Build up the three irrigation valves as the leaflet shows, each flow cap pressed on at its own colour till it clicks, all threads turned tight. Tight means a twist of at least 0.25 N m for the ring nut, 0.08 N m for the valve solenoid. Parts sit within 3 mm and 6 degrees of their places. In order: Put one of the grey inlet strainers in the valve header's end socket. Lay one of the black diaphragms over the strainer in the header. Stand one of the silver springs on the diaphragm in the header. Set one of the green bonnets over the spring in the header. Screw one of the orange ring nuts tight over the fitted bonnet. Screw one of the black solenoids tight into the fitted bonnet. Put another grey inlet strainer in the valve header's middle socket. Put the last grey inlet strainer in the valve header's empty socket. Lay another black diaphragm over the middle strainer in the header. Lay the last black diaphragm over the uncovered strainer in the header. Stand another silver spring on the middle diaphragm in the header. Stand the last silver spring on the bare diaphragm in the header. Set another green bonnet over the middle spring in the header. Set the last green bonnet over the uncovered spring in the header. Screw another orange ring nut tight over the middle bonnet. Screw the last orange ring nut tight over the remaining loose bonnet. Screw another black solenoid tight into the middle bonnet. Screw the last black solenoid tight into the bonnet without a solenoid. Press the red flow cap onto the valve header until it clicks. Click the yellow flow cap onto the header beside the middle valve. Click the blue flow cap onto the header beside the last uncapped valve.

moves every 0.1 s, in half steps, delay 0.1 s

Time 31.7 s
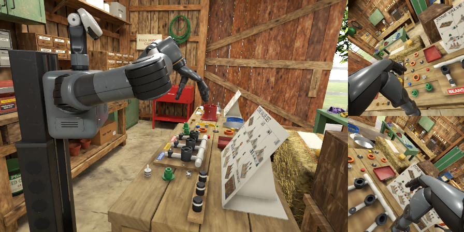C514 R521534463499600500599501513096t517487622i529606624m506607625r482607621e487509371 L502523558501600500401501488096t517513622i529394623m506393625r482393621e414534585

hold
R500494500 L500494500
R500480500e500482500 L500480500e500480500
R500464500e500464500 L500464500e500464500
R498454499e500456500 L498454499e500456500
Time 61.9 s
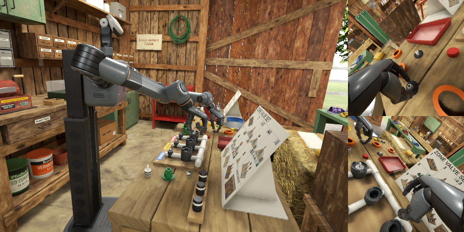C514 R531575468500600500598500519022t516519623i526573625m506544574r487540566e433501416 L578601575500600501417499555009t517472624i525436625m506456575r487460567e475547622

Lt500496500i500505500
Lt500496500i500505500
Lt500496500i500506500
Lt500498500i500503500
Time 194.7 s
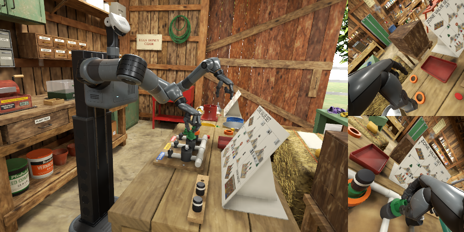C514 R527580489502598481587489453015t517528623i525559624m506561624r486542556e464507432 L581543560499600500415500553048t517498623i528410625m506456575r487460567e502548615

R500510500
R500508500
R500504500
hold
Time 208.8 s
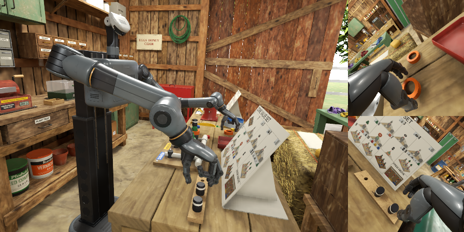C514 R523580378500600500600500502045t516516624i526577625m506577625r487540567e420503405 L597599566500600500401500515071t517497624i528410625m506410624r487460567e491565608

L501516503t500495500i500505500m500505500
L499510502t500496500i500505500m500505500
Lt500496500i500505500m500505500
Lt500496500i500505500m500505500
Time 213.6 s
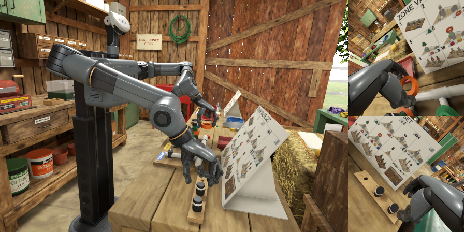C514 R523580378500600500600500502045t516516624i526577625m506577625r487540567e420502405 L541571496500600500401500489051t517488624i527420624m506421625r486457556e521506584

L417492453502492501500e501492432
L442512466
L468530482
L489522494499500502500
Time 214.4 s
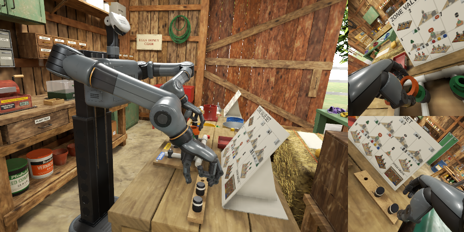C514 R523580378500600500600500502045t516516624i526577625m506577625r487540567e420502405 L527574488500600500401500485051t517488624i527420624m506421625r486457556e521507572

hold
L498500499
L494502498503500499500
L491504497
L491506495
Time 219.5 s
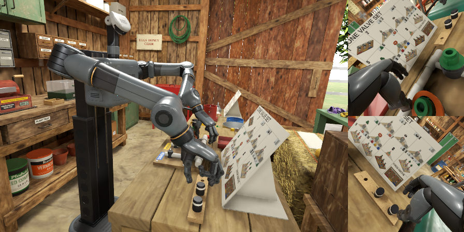C514 R524580379499600500600501503045t516516624i526577625m506577625r487540567e421502405 L541586479499600501422499563059t509488623i527413625m506413624r487458560e521508581

L441500468t512506501r500501505
L436502496t509513501r500501504
R498496506 L446504525t503515500r500501503e500500513
R504496508 L465502545t499513499r500501502
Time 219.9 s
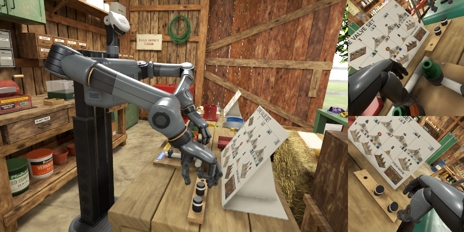C514 R522580378500600500600500502045t516516624i526577625m506577625r487540567e420502405 L529586475499600500422499562065t523493624i527412625m506412624r487459565e521509578

L489500553t496505499
R504500501 L509502552500498500500
L528502540t495497500
R498500499 L544500525t494495500
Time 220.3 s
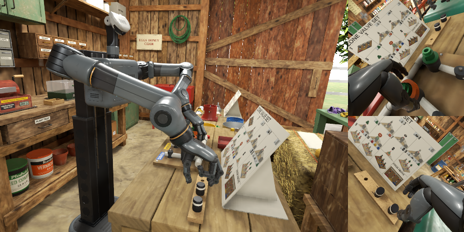C514 R523580379500600500600500502045t516516624i526577625m506577625r487540567e420502405 L529586486500600500421500561072t521500623i527412625m506412624r487460567e520509588

R497500497 L552500502t494494500e499490502
L554500479t496492500
L539500457t501491501
R501504496 L517500442t504491501
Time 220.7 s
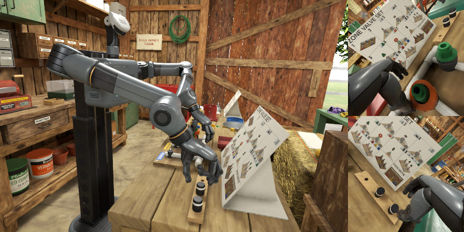C514 R523580379500600500600500503045t516516624i526577625m506577625r487540567e420502405 L540586485500600500421499561069t509498622i527412625m506412624r487460567e520508586

R497502497 L488498438t508492501
L462498446t509496501
R494498498 L442500466t509504501e501506468
L437502492t509511501e502500490
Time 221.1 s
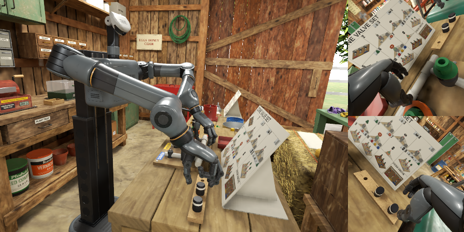C514 R523580378500600500600500502045t516516624i526577625m506577625r487540567e420503405 L535586474500600500421500562052t516481623i527412625m506412624r487460567e521509577

R501496504 L445504523t505515501e500498511
L463504544t501516500
R504500506 L487504555t498512499
R505500504 L507502556t496509499
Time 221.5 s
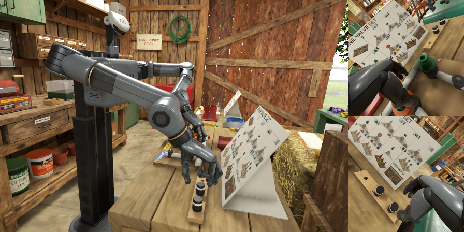C514 R523580378500600500600500502045t516516624i526577625m506577625r487540567e420502405 L527586481500600500421500561068t523496624i527412625m506412624r487460567e521509583

L529502544t495504499
R500500500 L545502527t495500500
R496500499 L551502501t495498500
L551500478t496495500e503492480
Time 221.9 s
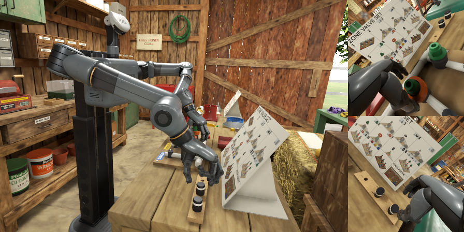C514 R523579379500600500600500503045t516516624i526577625m506577625r487540567e420502405 L536587488500600500421499561074t514503623i527412625m506412624r487460567e520508590

L537498458t499492501
L517498442t503491501
R498502495 L489498436t507492501
L461498443t510494501
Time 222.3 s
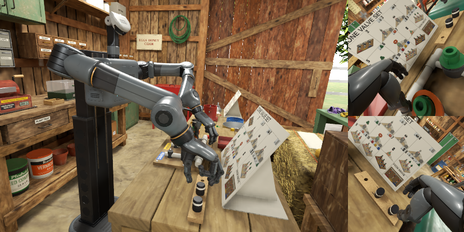C514 R524580379499600500600501503045t516516624i526577625m506577625r487540567e420502405 L541586477500600500421500562057t509486623i527412625m506412624r487460567e521508581

R493498495 L439500463t510501501
L433502491t510510501
R499496504 L442504524t506515501e500502513
R504496508 L460504547t502515500e499496532
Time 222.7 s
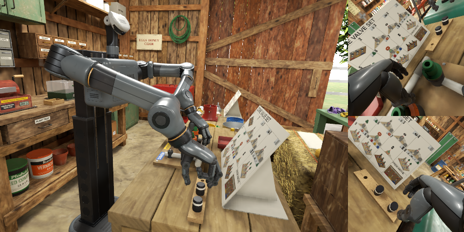C514 R522580377500600500600500502045t516516624i526577625m506577625r487540567e420503405 L529586475500600500421500562059t523488624i527412625m506412624r487460567e521509578

R507498509 L475498563t499512499e497490550
L486494567t497508499e495486562
L491496542t496503499
Lt496497500
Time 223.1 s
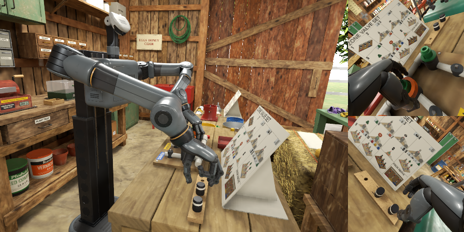C514 R524580379500600500600500503045t516516624i526577625m506577625r487540567e421503405 L525585488500600500421500561071t520500623i527412625m506412624r487460567e520508589

R496500494 L497500497t496495500
hold
R500500500
L503500499
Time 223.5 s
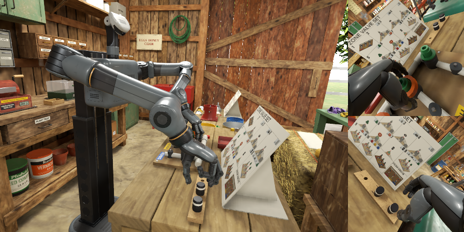C514 R523580378500600500600500502045t516516624i526577625m506577625r487540567e420503405 L525586487500600500421500561066t517495623i527412625m506412624r487460567e520507588

L512502491500502500500
L524506487
L537504498
L546502513
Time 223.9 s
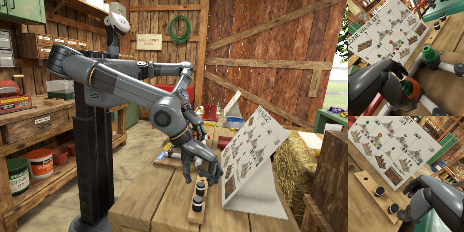C514 R523580378500600500600500502045t516516624i526577625m506577625r487540567e420503405 L529587486499600500422499562071t517500623i527412625m506412624r487460567e520508588

L558500504t500494501
L558500481498500499500t500491501
L539500457t503490501e505498463
L517498440t506489501
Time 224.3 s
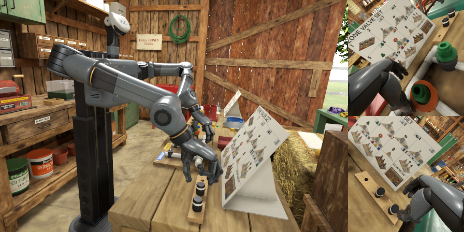C514 R524579379500600500600500503045t516516624i526577625m506577625r487540567e420502405 L541587485499600500422499562069t510498623i527412625m506412624r487460567e520508586

R496502494 L489484432t509491501
R492500497 L466470436t510496501
L444474461t509503501
R499496502 L436490496t501505500e498494487
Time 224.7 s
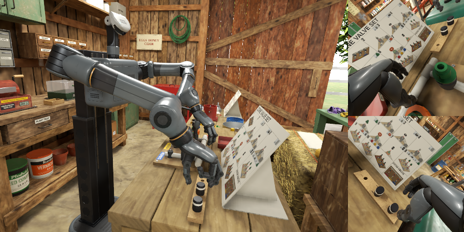C514 R522580378500600500600500502045t516516624i526577625m506577625r487540567e420502405 L535583472499600500422499563060t520489624i527412625m506412624r487460567e521507576

R503498503 L437506526t498505500e500498513
R505500504 L449516547t496505499e500504534
R503500503 L476516566e498502557
L502510571e494500564
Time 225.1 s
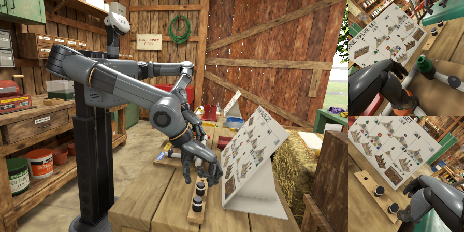C514 R523580378500600500600500502045t516516624i526577625m506577625r487540567e420503405 L525585481500600500422500562065t517494623i527412625m506412624r487460567e521507583

L507504545e495496543
R498500499 L502502513
hold
hold
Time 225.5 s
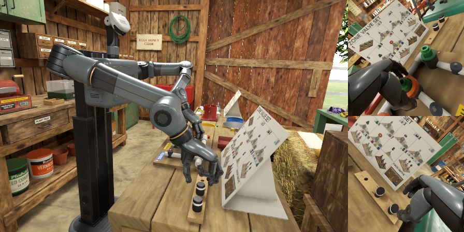C514 R523580378500600500600500503045t516516624i526577625m506577625r487540567e420502405 L525586487500600500422500562066t517495623i527412625m506412624r487460567e520507588

hold
hold
L501500503
L501500503
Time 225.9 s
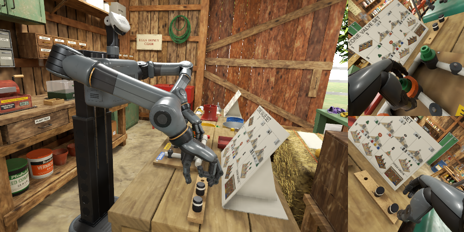C514 R523580378500600500600500502045t516516624i526577625m506577625r487540567e420502405 L526586487500600500422500562066t517495623i527412625m506412624r487460567e520507588

hold
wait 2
Lt500495500i500503500m500503500
L500502500t500490500i499509500m500508500
Lt500497500i500501500m500501500
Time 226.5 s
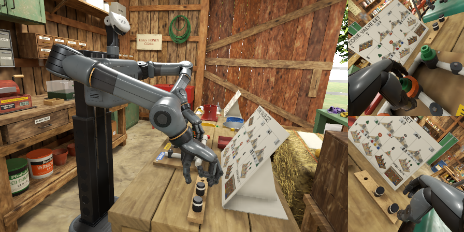C514 R523580378500600500600500502045t516516624i526577625m506577625r487540567e420502405 L526586487500600500422500562063t517493623i527414625m506414624r487460567e520507588

L500502500t500492500i500503500m500503500r500500499
Lt501486499i500506500m500506499r500500497
L499502502500502500500t502476497i499512499m500512498
L500502500500516500500i499512499r500500497
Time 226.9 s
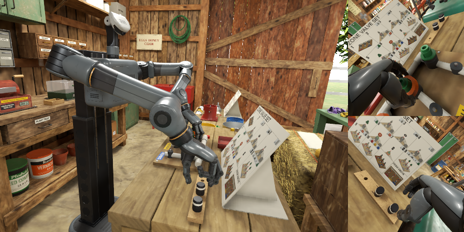C514 R523580378500600500600500502045t516516624i526577625m506577625r487540567e420502405 L526586487500600500422500562052t517486623i527417625m506417624r487460565e520507589

L500502500500532500500t501477496i499514499m500513498r500500497
L500502500499552502500r500500497
L499502502499568502500r500500497e492470521
L499502502498564499500r500500497
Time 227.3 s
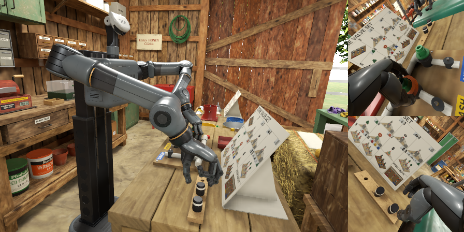C514 R523580378500600500600500502045t516516624i526577625m506577625r487540567e420502405 L526586487499600500444499583051t519485624i527418625m506418624r487460561e519503593

L498502499498552499500
L498500499500536500500t496477496r500499498
L498500499500484500500
Lt495477495r500499498
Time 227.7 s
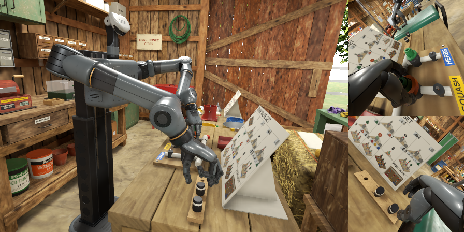C514 R523580378500600500600500502045t516516624i526577625m506577625r487540567e420503405 L526586487500600501469499595050t520486624i527418625m506419624r487459558e518501593

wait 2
Li499512498r500498499
Lt500487498i500506499m500507499r500499500
Lt500499500i500501500m500501500r500500501
Lt500501500i500499500m500499500r500501501
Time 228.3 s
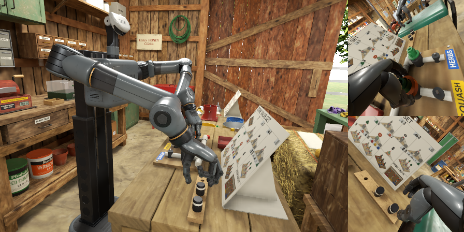C514 R523580378500600500600500502045t516516624i526577625m506577625r487540567e420503405 L526586487500600500460500592053t516487623i527418625m506417625r487458557e519502593

Lt500501500i500498500m500498500
L500488500t500501500i500498500m500498500
L500468500t500502500i500497500m500497500
L502442501t500509500i501493500m500493500r500501503e490452505
L504418501500498500500t501510500i501492500m500493500r500501505e484436509
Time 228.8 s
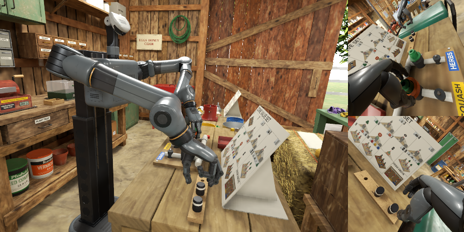C514 R523580378500600500600500502045t516516624i526577625m506577625r487540567e420503405 L526580487500600500461500592060t516490624i527414625m506413625r487459558e517497594

L517414511500492500500i500495500m500496500r500502506e479440516
L544428526500484500500t501503500r500500506
L567454539500480500500
L580488548500478500500r500500503
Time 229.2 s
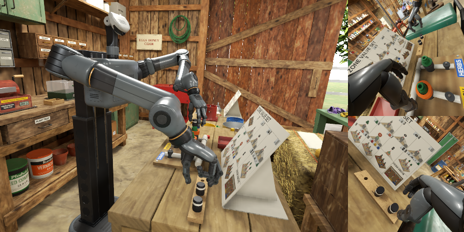C514 R523580378500600500600500502045t516516624i526577625m506577625r487540567e420503405 L537564494500600500449501586072t517498624i528409625m506409625r487459565e513487600

L585514552502476501500
L585528552502476501500r500500501
L585532552500476500500e499514515
L582532551501478498500
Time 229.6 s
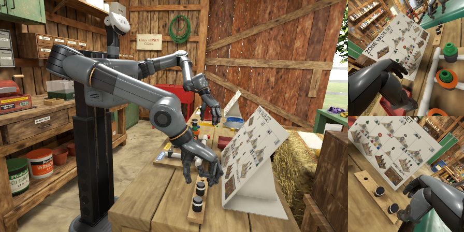C514 R523580378500600500600500502045t516516624i526577625m506577625r487540567e420502405 L553569504499600500436500577072t517498624i528409625m506409625r487460567e512490605

L582530551501478498500
L583532552500478500500
L585532552501476498500
L583532552501476498500e506516494
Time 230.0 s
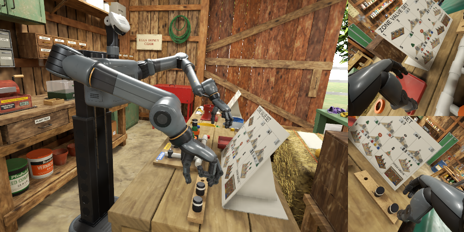C514 R523580378500600500600500502045t516516624i526577625m506577625r487540567e420502405 L572576515499600500424500565072t517498624i528409625m506409625r487460567e513495606

L582530551501476498500
L582528549501478498500
L583532552501478498500
L583532552501476498500
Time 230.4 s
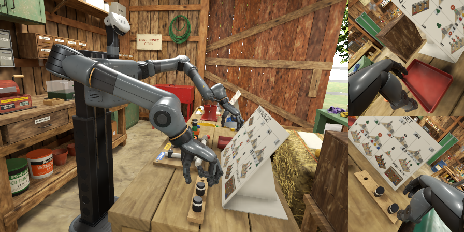C514 R523580378500600500600500502045t516516624i526577625m506577625r487540567e420503405 L590583527499600500414499550072t517498624i528409625m506409625r487460567e515499603

L583530552501476498500e515526471
L584528550501478498500e515528465
L582528549501478498500e514534461
L580530548501478498500
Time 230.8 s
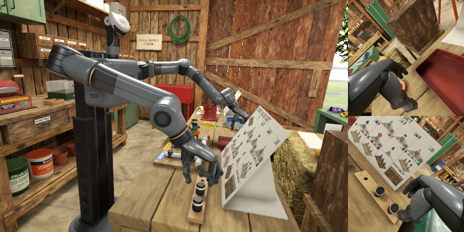C514 R523580378500600500600500502045t516516624i526577625m506577625r487540567e420503405 L609590538499600500406499534072t517498624i528409625m506409625r487460567e519506595

L570532540499480497500
L547536528501488498500
L525528513501494498500
L509514503
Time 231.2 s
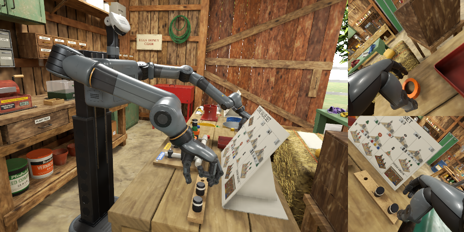C514 R523580378500600500600500502045t516516624i526577625m506577625r487540567e420503405 L620597545499600500403499524072t517498624i528409625m506409625r487460567e520516587

L502502501
hold
hold
L502508501501498498500t500495500i500504500m500505500
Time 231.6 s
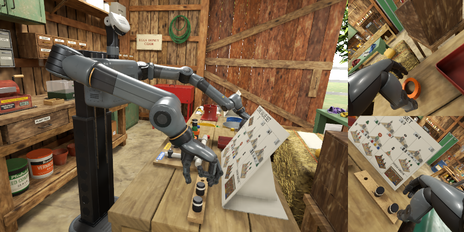C514 R523580378500600500600500502045t516516624i526577625m506577625r487540567e420503405 L620598545500600500403500524072t517498624i528409625m506409625r487460567e520516587

L502518501
L500520500t500495500i500504500m500505500
L500516500t500495500i500504500m500505500
L500510500t500495500i500504500m500505500
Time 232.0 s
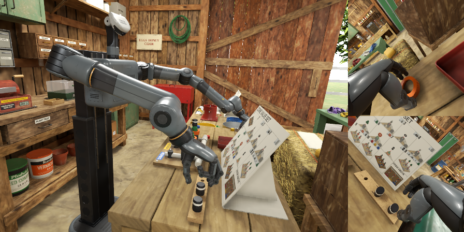C514 R523580378500600500600500502045t516516624i526577625m506577625r487540567e420503405 L620602545500600500403500523061t517492624i527414625m506415625r487460567e520519585

Li500504500m500505500
Lt500496500i500505500m500505500
Lt500496500i500505500m500502500
L500500500t500501500i500505500m500500499
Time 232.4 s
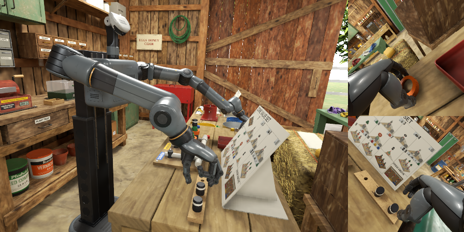C514 R523580378500600500600500502045t516516624i526577625m506577625r487540567e420503405 L620602545500600500403500523054t517489624i527419625m506419625r487460567e520519585

Lt500497500i500501500m500502500
Lt500491500i500503500m500505499r500500498
Lt501484499i500505500m500508499r500500497
L498496499t501483498i500507499
L495478496t501483498i499508499m500509498r500500497
L489458490r500500497
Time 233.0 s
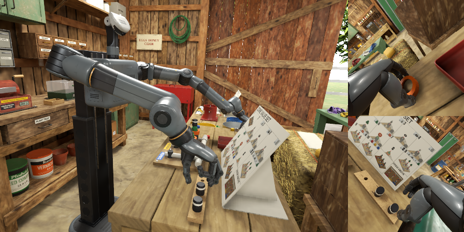C514 R523580378500600500600500502045t516516624i526577625m506577625r487540567e420503405 L620601545500600500403500523051t517488624i527419625m506420625r487460564e520518586

Re500498500 L464450470500498500500e497442525
L437452450500496500500r500500497
L423464436500494500500
L419476430499494502500
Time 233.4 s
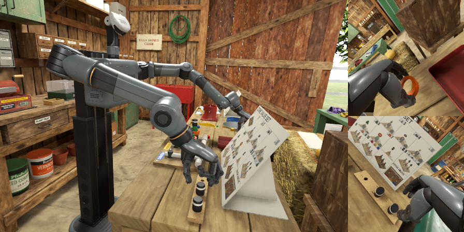C514 R523580378500600500600500502045t516516624i526577625m506577625r487540567e420502405 L611591537501600500402501521051t517487624i527420625m506420625r487460560e519506593

L419480430499496502500r500499497e496472505
L419482430501496503500e498474495
L417480429501496503500e500480489
L417478429499496502500e500484487
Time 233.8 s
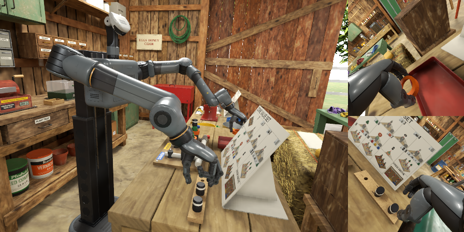C514 R523580378500600500600500502045t516516624i526577625m506577625r487540567e420503405 L593586521501600501402501517051t517488624i527420625m506420625r487459557e519500593

L417480429499494502500r500499499e501484479
L419480430e503482469
L419480430502496501500e502484465
L421478431500494500500e502488458
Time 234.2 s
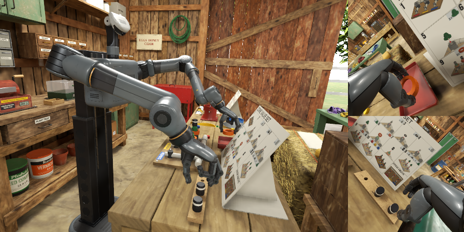C514 R523580378500600500600500502045t516516624i526577625m506577625r487540567e420502405 L572581504501600501401501513051t517488624i527420625m506420625r486458556e519497587

L419478430e502488454
L420478428499496502500e500488447
L419480430500494500500e498490440
L419480430502496501500e497494439
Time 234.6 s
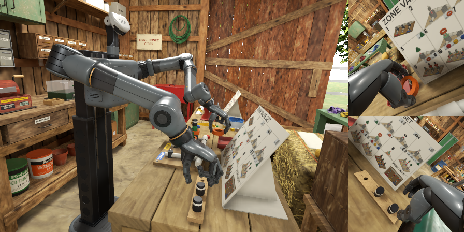C514 R523580378500600500600500502045t516516624i526577625m506577625r487540567e420503405 L557577490501600500400501510051t517488624i527420625m506420625r486458556e519494575

R500500500 L419478430502496501500e493494436
L419478430500494500500e489492432
L420478428e484492428
L421480431499496502500e480496427
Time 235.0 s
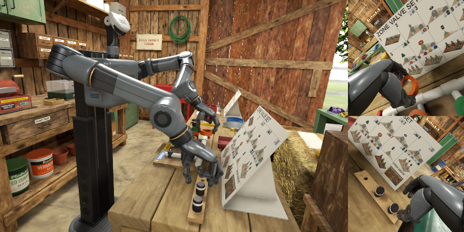C514 R523580378500600500600500502045t516516624i526577625m506577625r487540567e420503405 L538572474501600500400501506051t517488624i527420625m506420625r486458556e517493560

L419484430499494502500e476500425
L424494434500496500500e473506427
L446514455
L470530476
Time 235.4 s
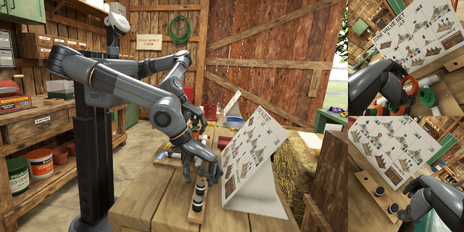C514 R523580378500600500600500502045t516516624i526577625m506577625r487540567e420503405 L521570460500600501400500503051t517488624i527420625m506420625r486458556e512494545

L488524491
hold
hold
hold
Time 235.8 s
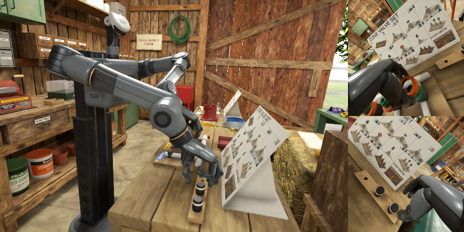C514 R523580378500600500600500502045t516516624i526577625m506577625r487540567e420503405 L519574458500600501400500503051t517488624i527420625m506420625r486458556e511496543

hold
L497502503
L496506505501498498500
L499508504
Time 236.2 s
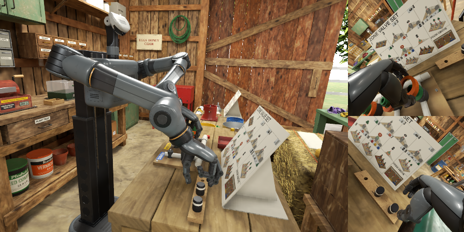C514 R523580378500600500600500502045t516516624i526577625m506577625r487540567e420503405 L519574458500600501400500503051t517488624i527420625m506420625r486458556e511496543

L497508501
L498510499
L500512500
L502510501
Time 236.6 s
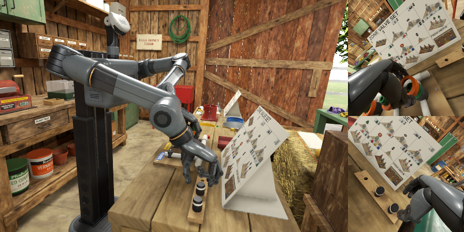C514 R523580378500600500600500502045t516516624i526577625m506577625r487540567e420503405 L518577458501600501400501502051t517488624i527420625m506420625r486458556e511498543

L500510500
L499510502
L499510502
L500510500
